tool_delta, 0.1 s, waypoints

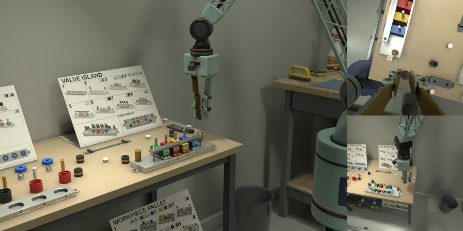R 102 504 1734, -1 100 1, -74 -1 67, 27. Base. Camera 621, -1 28 96, 100 2 0

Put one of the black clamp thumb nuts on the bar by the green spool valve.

R590486486501500429474 B500500500
